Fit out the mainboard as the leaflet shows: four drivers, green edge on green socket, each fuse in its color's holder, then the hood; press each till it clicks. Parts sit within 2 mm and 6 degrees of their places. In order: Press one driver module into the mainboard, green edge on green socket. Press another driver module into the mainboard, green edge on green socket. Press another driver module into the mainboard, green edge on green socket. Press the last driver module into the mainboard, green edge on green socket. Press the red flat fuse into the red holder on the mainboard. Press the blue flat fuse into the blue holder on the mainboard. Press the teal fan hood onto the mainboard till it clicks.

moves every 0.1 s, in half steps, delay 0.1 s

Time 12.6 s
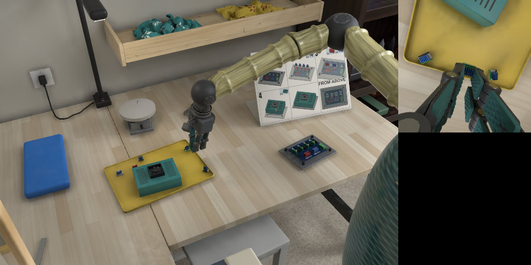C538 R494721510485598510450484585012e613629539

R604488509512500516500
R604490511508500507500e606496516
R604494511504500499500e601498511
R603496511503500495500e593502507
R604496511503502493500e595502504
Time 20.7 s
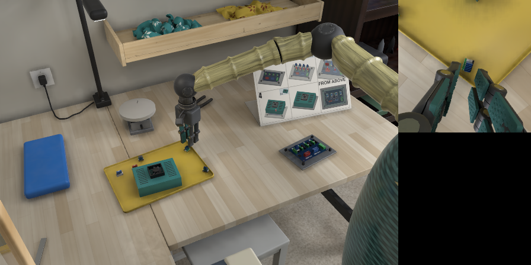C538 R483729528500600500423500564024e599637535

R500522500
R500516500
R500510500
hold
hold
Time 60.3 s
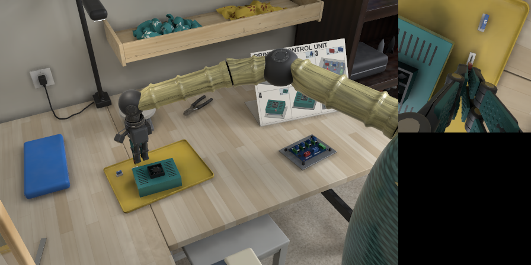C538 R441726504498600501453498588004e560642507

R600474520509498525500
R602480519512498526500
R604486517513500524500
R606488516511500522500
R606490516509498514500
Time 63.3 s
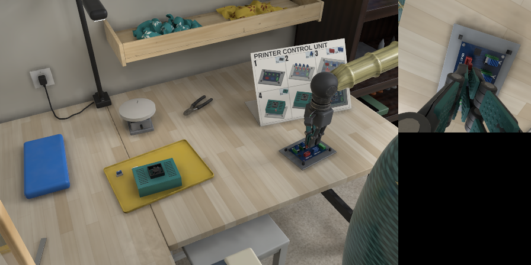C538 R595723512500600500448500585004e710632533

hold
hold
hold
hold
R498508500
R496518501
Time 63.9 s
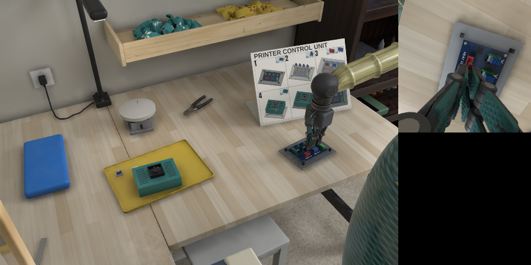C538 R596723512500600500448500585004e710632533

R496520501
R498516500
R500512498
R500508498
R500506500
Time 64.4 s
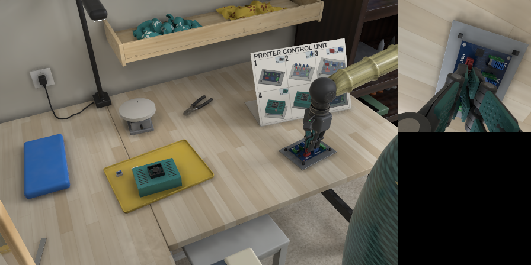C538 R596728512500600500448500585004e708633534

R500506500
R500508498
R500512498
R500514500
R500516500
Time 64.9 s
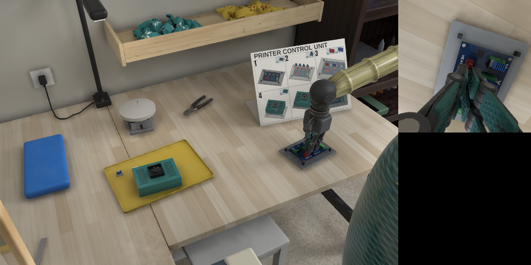C538 R595729512500600500448500585004e708633534

R500518500
R500518500
R500516500
hold
R500510500
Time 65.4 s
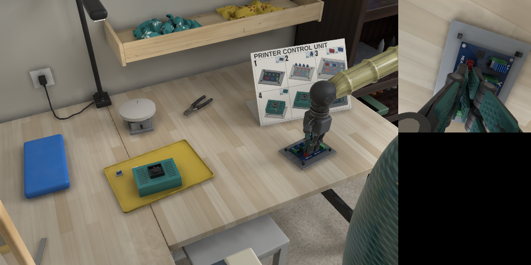C538 R595730512499600500448500585004e708634534

R500504500
R500500500
R500496500
hold
R500496500
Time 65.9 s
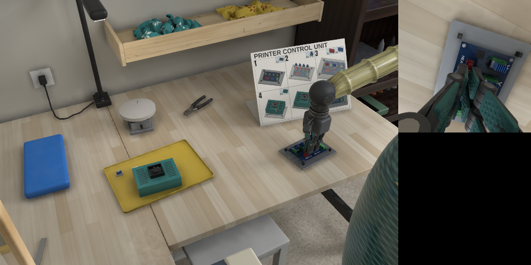C538 R595730512500600500448500585004e707633534

hold
hold
R500496500500500500510
R500496500500500500508
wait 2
R500494498
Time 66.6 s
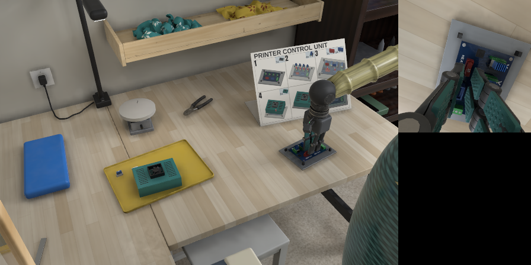C538 R596730513500600500448500585014e707633534

R500482498
R487472499502500502500
R463466500
R435470502505502505506
R409478503510502508500e413458523
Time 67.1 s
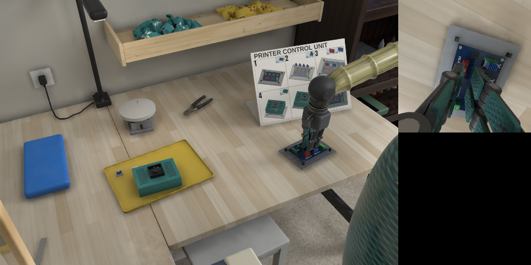C538 R592724513499600501448499585014e705630535

R398484501515500513500
R394488500518500519500
R393490498519502523500
R393490498517502523500
R391492498512500520500
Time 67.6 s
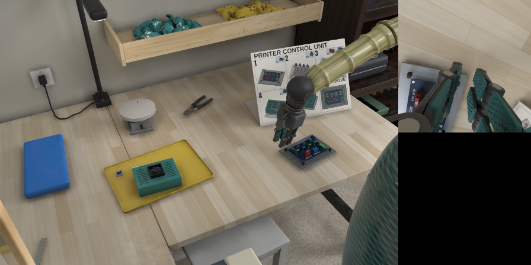C538 R565720514487598515450481585020e679619540

R391494497505500515500e408492507
R392494494502500512500
R394494494500500508500
R394496494497500507500
R394498492497500507500
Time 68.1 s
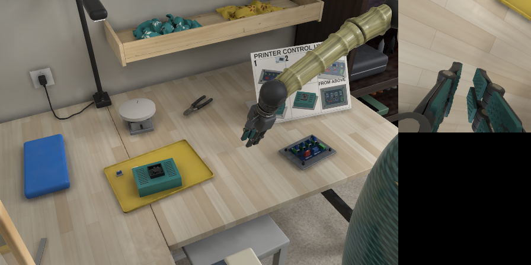C538 R536718513476595520454470583020e653615541

R394498492497500507500
R394498490497500507500e412510490
R395498487497500507500e414514488
R396498489e415512485
R395498487499500504500
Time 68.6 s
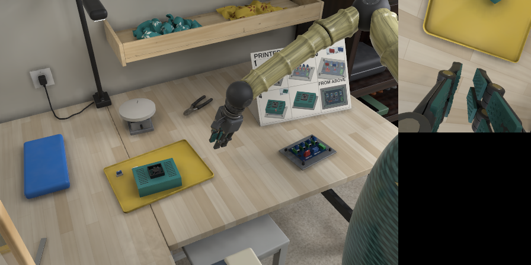C538 R507718511472594518455471584020e627615539

R393500486497502507500
R393502486
R395502485499500504500
R396502483497500505500
R396502483496500501500
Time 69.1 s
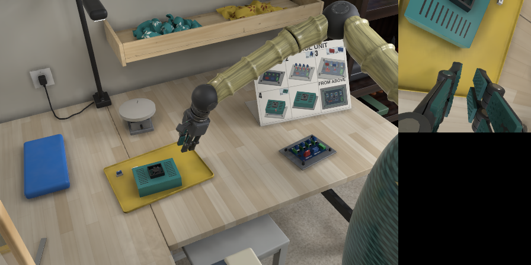C538 R478718507469594516457471585020e603619532

R396504483494500493500
R396504481490502484500
R397506479489502478500
R401508478488500474500
R408508479488500474500
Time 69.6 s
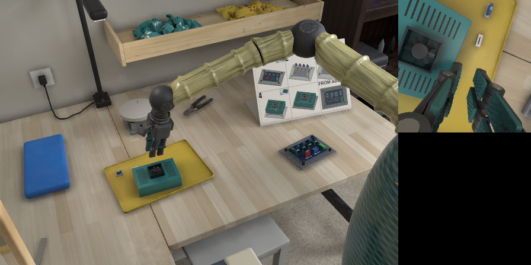C538 R450719502480598509455483588020e576629519

R414510479491502477500
R423510482495502485500
R436512485498500490500
R453512490501500494500
R470516492
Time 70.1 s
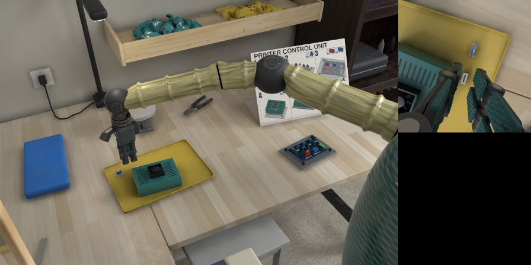C538 R428722497499600499454500589020e548645494

R483514497
R494508499
hold
hold
R500498502
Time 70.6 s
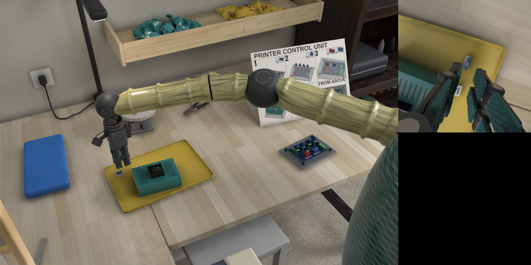C538 R424725496500600500454500589020e543649487

hold
hold
R500500502
hold
R500500502
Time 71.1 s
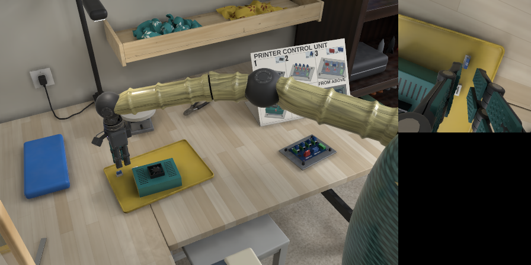C538 R424725496500600500454500589020e543649487

hold
hold
R500512498500498500500
R499524496500496500500
R499530496
R500526498500498500500
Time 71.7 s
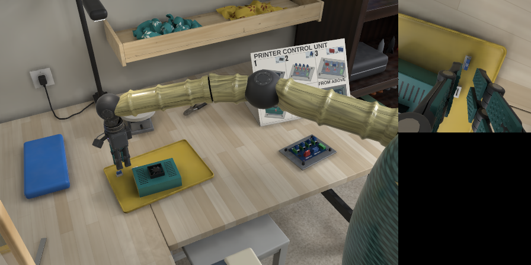C538 R424727496500600500453500588020e543651487

R502522498
R502520500
R500514500
R500506500
R500500500
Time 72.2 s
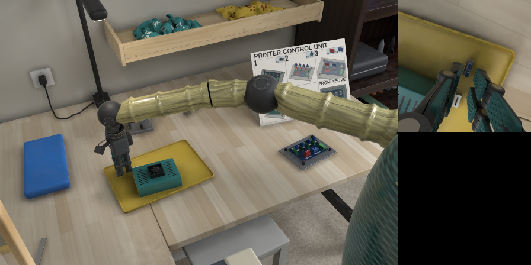C538 R424733496500600500452500588020e542654486

R500500500500500500480
R500500500
hold
hold
hold
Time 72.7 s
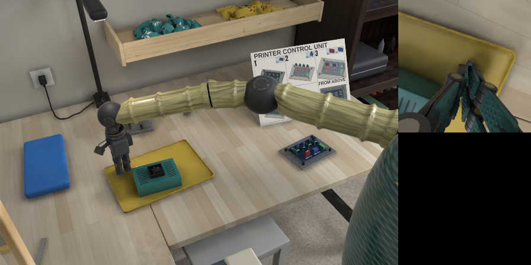C538 R424734496500600500452500588004e542654486

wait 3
R502500498
hold
hold
R500486498
R502474500
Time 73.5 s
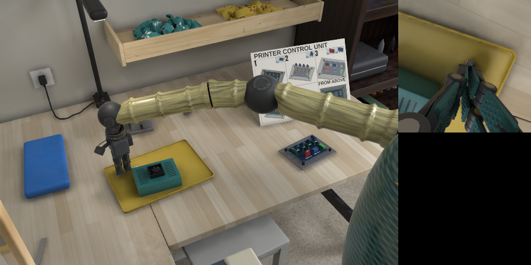C538 R424733496500600500452500588004e542654486

R518462506500500502500
R536458515501500504500
R554462525502500510500
R569472528503500516500
R580478528507498521500
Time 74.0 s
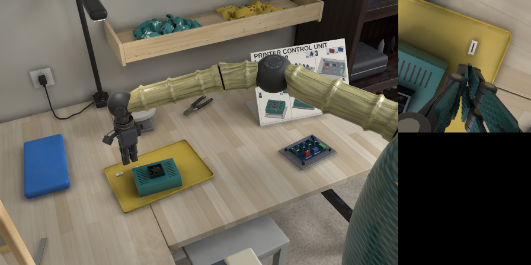C538 R433724499494600503452495588004e552644498

R588482530509498525500
R595484535512500526500
R600486536512500526500
R603488531510498520500
R604490529509498512500
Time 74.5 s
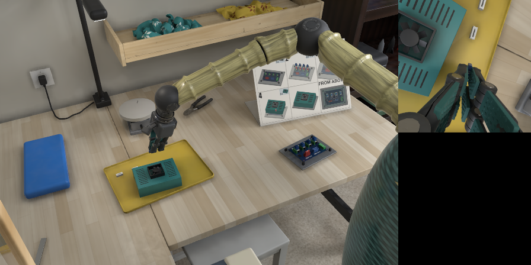C538 R457720508471595514455474585004e582627523

R602492527
R601494526504500499500
R603496525503500495500
R605496523503498493500e588488530
R605496523503500493500
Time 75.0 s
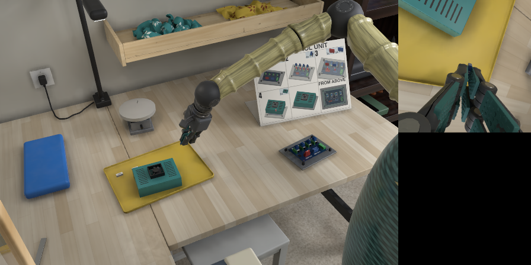C538 R485718515468593518455468583004e609618534

R605498523503500493500
R604496519
R606498516503500493500
R607498514503500493500
R607500512503500493500
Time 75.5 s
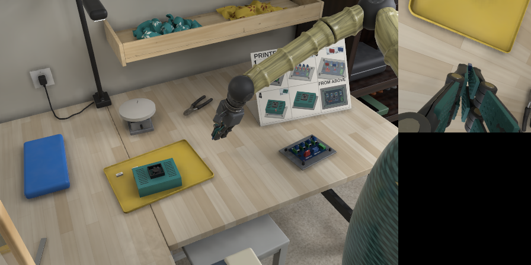C538 R514717520472594520453468582004e634615540

R604500511503500493500
R606502510503500493500e597508506
R606502508503500493500
R608502506503500493500
R607502504502500491500
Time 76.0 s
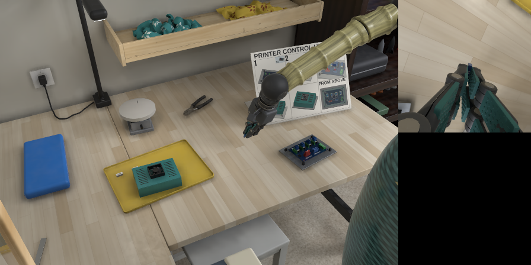C538 R543717522475594522452468581004e661615541

R607502502500500490500
R606504500495498487500
R608506498488498482500e597530486
R607506496483500479500e592534482
R607508494481500477500e592536481
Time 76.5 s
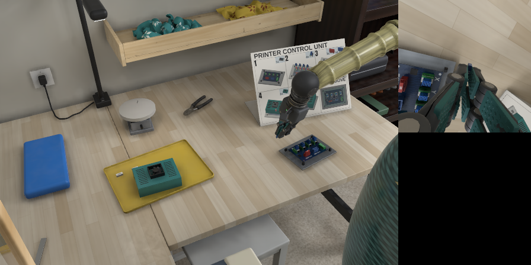C538 R573718521485597517448478582004e689621538

R603508493481500479500
R592508493482500483500
R580510491485498487500
R566512492492498491500
R552514495495500495500
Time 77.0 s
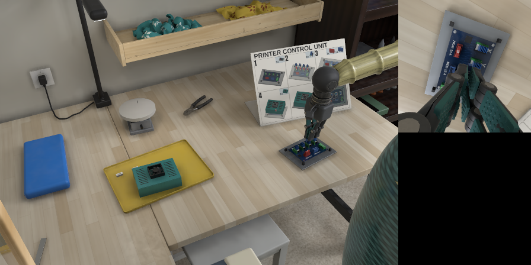C538 R598720518498600501445497584004e714633531

R534514497497500497500
R518512498
hold
R502502500
R500500500
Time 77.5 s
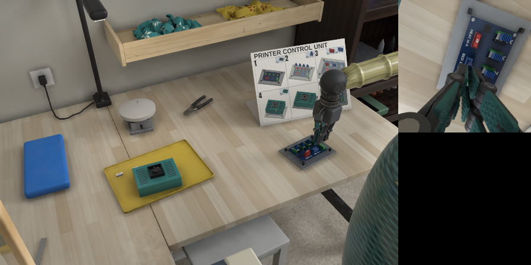C538 R604723518500600500445500584004e722640528

hold
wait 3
R498500500
hold
hold
hold
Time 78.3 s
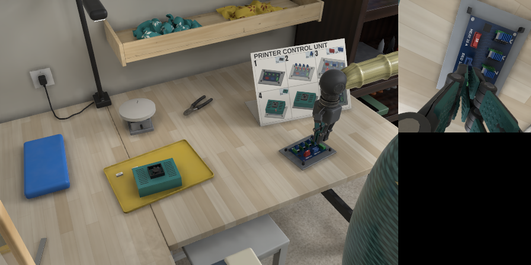C538 R604723518500600500445500584004e722639528

R500508498500502500500
R500518498
R500518500
R500514500500502500500
R500510498
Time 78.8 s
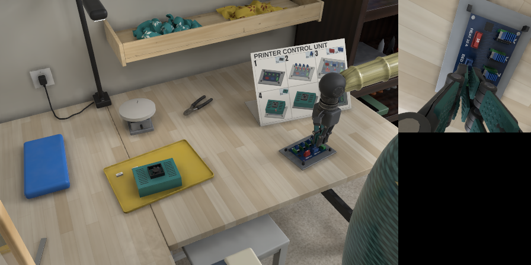C538 R604727518500600500446500584004e721640528

R500508498
R500508498
R500508498
R500510498
R500512500
